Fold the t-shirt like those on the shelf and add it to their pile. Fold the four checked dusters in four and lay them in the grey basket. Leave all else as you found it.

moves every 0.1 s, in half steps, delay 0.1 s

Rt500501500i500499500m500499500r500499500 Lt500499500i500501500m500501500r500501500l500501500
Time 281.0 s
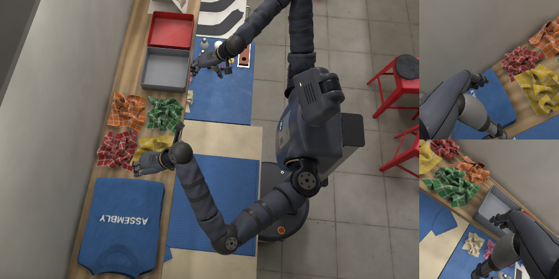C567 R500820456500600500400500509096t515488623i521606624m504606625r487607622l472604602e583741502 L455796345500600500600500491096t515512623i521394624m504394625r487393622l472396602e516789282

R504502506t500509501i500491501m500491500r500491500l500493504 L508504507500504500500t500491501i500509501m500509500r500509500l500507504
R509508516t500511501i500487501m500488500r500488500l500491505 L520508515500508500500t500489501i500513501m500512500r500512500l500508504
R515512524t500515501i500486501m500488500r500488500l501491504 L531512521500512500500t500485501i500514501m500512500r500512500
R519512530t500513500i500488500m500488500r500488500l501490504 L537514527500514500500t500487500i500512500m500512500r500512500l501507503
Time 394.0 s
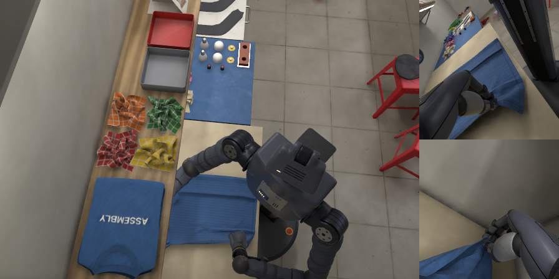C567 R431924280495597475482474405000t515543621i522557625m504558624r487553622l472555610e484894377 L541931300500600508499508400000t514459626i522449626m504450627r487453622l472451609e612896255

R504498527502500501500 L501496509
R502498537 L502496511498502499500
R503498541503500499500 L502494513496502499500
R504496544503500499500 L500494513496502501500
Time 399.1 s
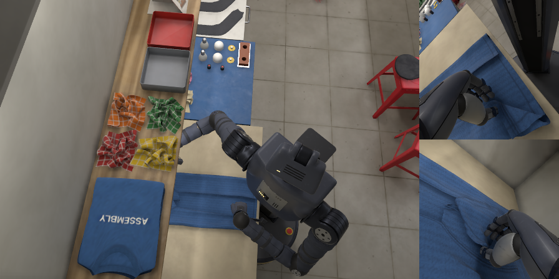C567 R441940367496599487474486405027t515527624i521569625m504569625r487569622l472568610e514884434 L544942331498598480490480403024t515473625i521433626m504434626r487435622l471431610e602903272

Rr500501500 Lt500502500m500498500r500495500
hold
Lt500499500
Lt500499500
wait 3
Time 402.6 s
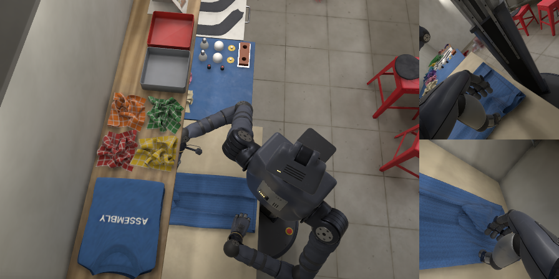C567 R459924382493599488449486415031t515523624i521570625m504570625r487570622l473572610e544876443 L545932316508598517458519411044t515482624i521423625m504423626r487423622l472421609e600897260

L487510513510518495500e457486496
L489510509506514496500e464486494
L493512508503508497500e474490495
L498514506503504499500e487492495
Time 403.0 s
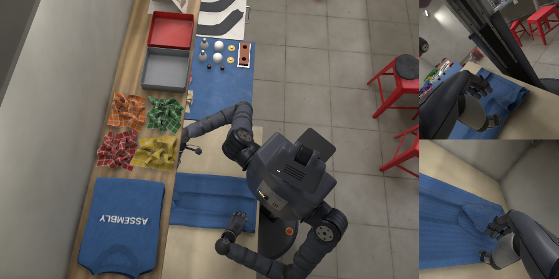C567 R459924381493599488449486415031t515523624i521570625m504570625r487570622l473572610e544876443 L542934319514596522448526419046t515483624i521423625m504423626r487422622l472420609e591895260

L501514503e496494494
L503516503e499498497
L504516501
L504512501
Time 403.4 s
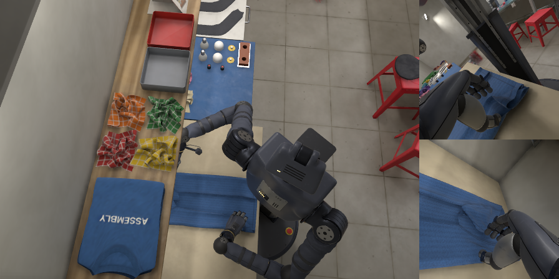C567 R459924381493599488449486415031t515523624i521570625m504570625r487570622l473572610e544876443 L542938320515596523446528420046t515483624i521423625m504423626r487422622l472420609e589894259

L505510504
L507506504
L509502505
L512500508
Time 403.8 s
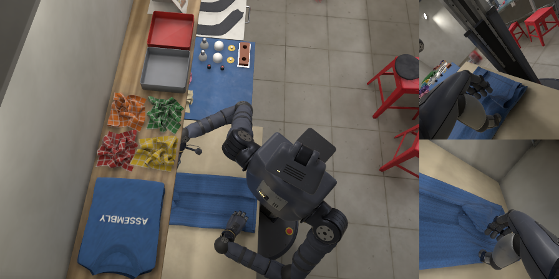C567 R459924381493599488449486415031t515523624i521570625m504570625r487570622l473572610e544876443 L543940321515596523446528420046t515483624i521423625m504423626r487422622l472420609e590895260

L516500510
L520500511
L521500512
L521500512
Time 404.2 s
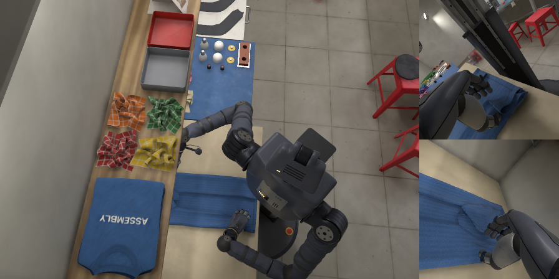C567 R459924381493599488449486415031t515523624i521570625m504570625r487570622l473572610e544876443 L547940323515596523446528420046t515484624i521423625m504423626r487422622l472420609e592896260

L521500513
L523500514
L523500514
L523500514
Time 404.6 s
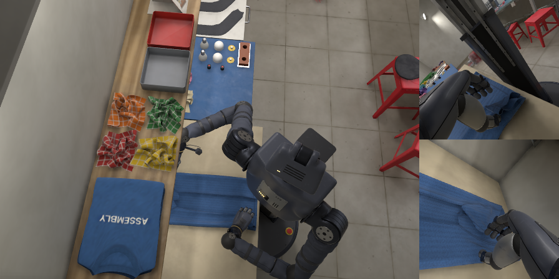C567 R459924381493599488449486415031t515523624i521570625m504570625r487570622l473572610e544876443 L551940326515596523446527420046t515484624i521423625m504423626r487422622l472420609e596897260

L522500516
L520502515
L520502515
L524500517
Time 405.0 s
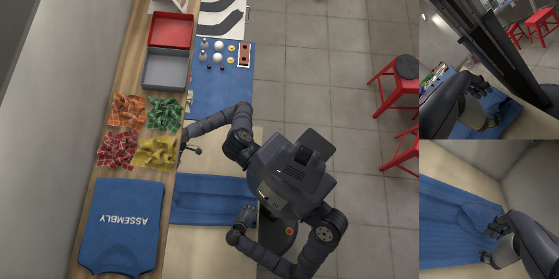C567 R459924381493599488449486415031t515523624i521570625m504570625r487570622l473572610e544876443 L556940329515596523446527420046t515484624i521423625m504423626r487422622l472420609e599898260

L525500519t500499500
L525502521
L525502521
L523502519
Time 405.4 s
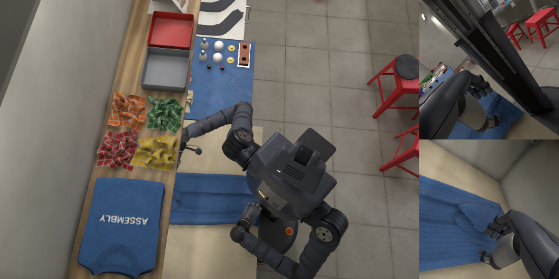C567 R459924381493599488449486415031t515523624i521570625m504570625r487571622l473572610e544876443 L561940333515596523446527420046t514484624i521423625m504423626r487422622l472420609e602899261

L521500518t501499500
L519500517
L516502514
L511502510
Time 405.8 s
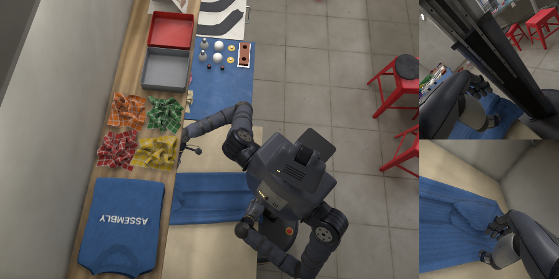C567 R459924381493599488449486415031t515523624i521570625m504570625r487570622l473572610e544876443 L566941337515596523446528420046t515484624i521423625m504423626r487422622l472420609e605900263

L507500504
L501492498497496501500t501499500
L496482494497488503500
L491472489494482504500
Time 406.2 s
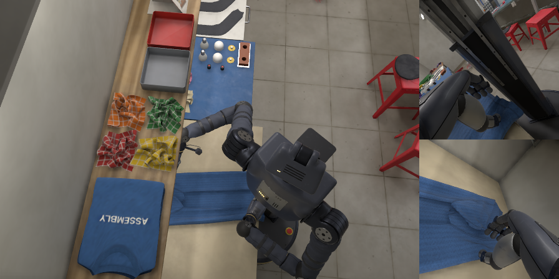C567 R459924381493599488449486415031t515523624i521570625m504570625r487570622l473572610e544876443 L568940338514596522447527419046t515484624i521423625m504423626r487422622l472420609e607900263

L489464483490476503500t500501500
L487458481490474505500t500501500
L487458481490474505500
L490464486490478503500
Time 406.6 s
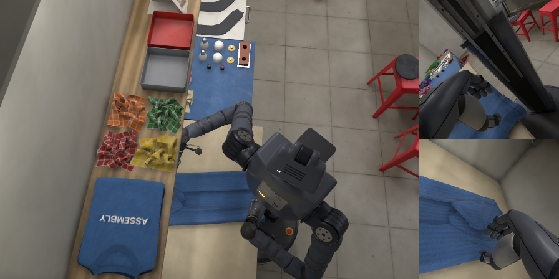C567 R459924381493599488449486415031t515523624i521570625m504570625r487570622l473572610e544876443 L565933335508598518461520410046t515483624i521423625m504423626r487422622l472420609e611898259

L491472489493482502500
L494484494496490501500
L499496497
hold
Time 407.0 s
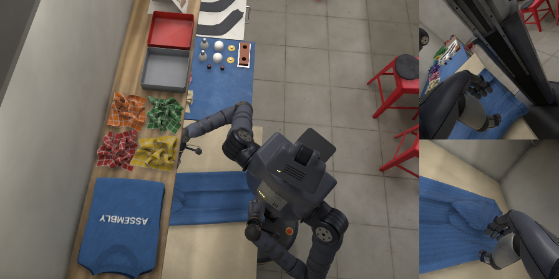C567 R459924381493599488449486415031t515523624i521570625m504570625r487571622l473572610e544876443 L563926332504599514473514405046t515484624i521423625m504423626r487422622l472420609e612897257

hold
hold
B500500494
B500500484
B500500471
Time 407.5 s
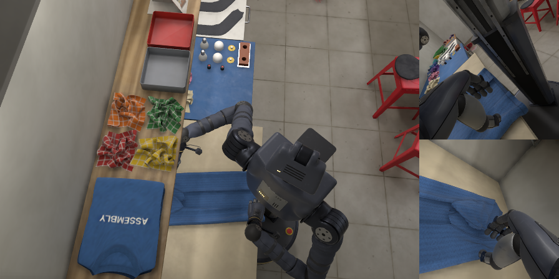C567 R459924382493599488449486415031t515523624i521570625m504570625r487571622l473572610e544876443 L563927332504599513472514405046t515484624i521423625m504423626r487422622l472420609e612897257

R501500503 B500500460
B500500450
B500500442
R499500502 B500500435
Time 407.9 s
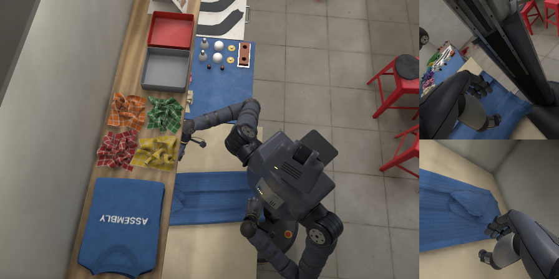C567 R464924396491599489440486422031t515523624i521570625m504570625r487571622l473572610e555876447 L561927335506599513462514409046t515484624i521423625m504423626r487422622l472420609e601897254

B500500430
B500500426
B500500424
B500500423
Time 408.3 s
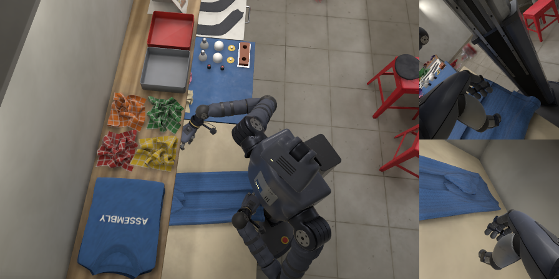C567 R476924421489599491424486436031t515523624i521570625m504570625r487571622l473572610e576876452 L558927340508599511443514419046t515484624i521423625m504423626r487422622l472420609e580897253

B500500425
B500500428
B500500433
B500500440
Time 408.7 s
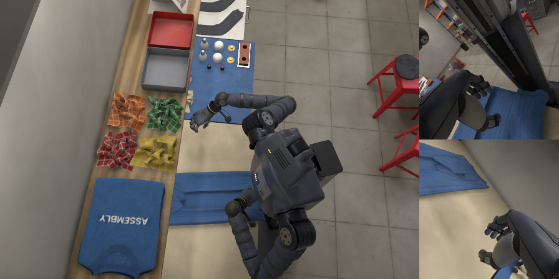C567 R495924444487599494412486455031t515523624i521570625m504570625r487571622l473572610e599876451 L556927347511599509426514434046t515484624i521423625m504423626r487422622l472420609e557897257

B500500448
B500500457
B500500468
R499500497 B500500480
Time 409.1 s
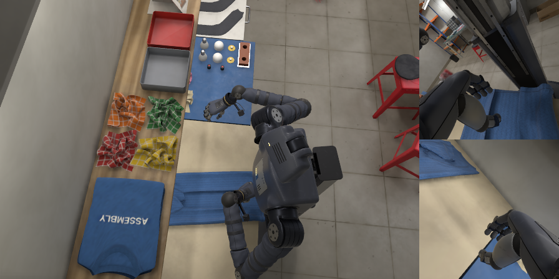C567 R511924458486599496406486470031t515523624i521570625m504570625r487571622l473572610e615876447 L556927351512599507416514447046t515484624i521423625m504423626r487422622l472420609e542897263

B500500491
B496500498
B487500501
B476500501
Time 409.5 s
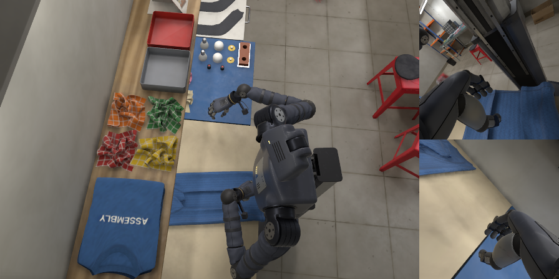C567 R516924460486599496404486474031t515523624i521570625m504570625r487571622l473572610e619876446 L556927353512599507414514450046t515484624i521423625m504423626r487422622l472420609e539897264

R506498500 B467500500
B458500500
B450500500
B443500500
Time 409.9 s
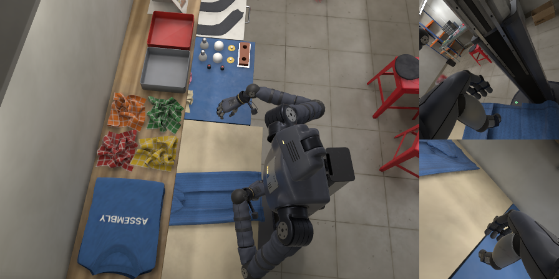C567 R529924461487599496404486474031t515523624i521570625m504570625r487571622l473572610e633876446 L570927353512599507414514450046t515484624i521423625m504423626r487422622l472420609e553897265

B439500500
B435500500
B434500500
B434500500
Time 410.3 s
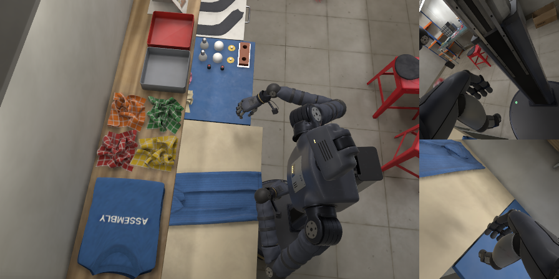C567 R556924462486599496404486474031t515523624i521570625m504570625r487571622l473572610e660876447 L596927354512599507414514450046t515484624i521423625m504423626r487422622l472420609e580897266

B436500500
B440500500
B445500500
B452500500
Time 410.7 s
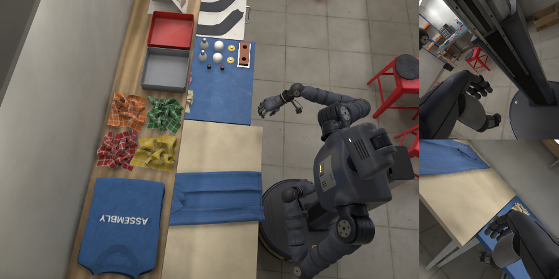C567 R585924463486599496405486474031t515523624i521570625m504570625r487571622l473572610e688876448 L625927355512599507414514450046t515484624i521423625m504423626r487422622l472420609e608897267

B460500500
B469500500
B479500500
B490500500
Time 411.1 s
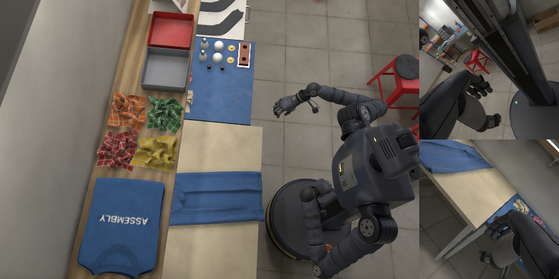C567 R603924463486599496405486474031t515523624i521570625m504570625r487571622l473572610e706876449 L644926356512599507414514450046t515484624i521423625m504423626r487422622l472420609e626897268

hold
hold
hold
hold
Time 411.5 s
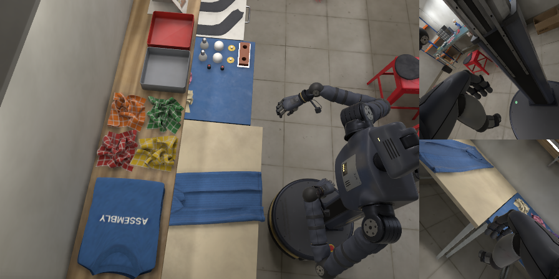C567 R605924464486599496404486474031t515523624i521570625m504570625r487571622l473572610e709876449 L645927356512599507414514450046t515484624i521423625m504423626r487422622l472420609e629897268

hold
hold
R498500499
hold
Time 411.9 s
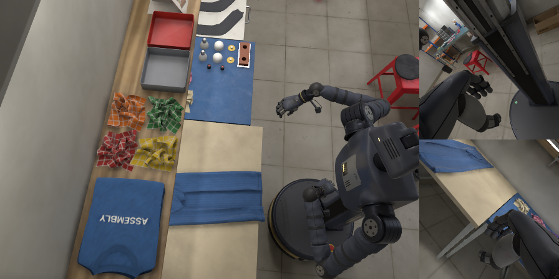C567 R605924464486599496405486474031t515523624i521570625m504570625r487571622l473572610e709876449 L646927356512599507414514450046t515484624i521423625m504423626r487422622l472420609e629897268

hold
R501500498t500499500i500502500m500501500r500502500l500502500 L500500500
R496498492499498502500t500493500i500507500m500507500r500507500l500508500 L491500497501492498500
R493498485i500507500 L480498495501484498500
